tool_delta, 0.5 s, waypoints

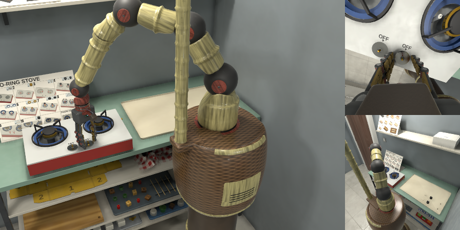R -386 977 1274, 0 100 0, 67 0 75, 56. Base. Camera 1079, 0 55 84, 100 -1 0

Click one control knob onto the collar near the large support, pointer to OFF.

R492523448500500500491 B500500500
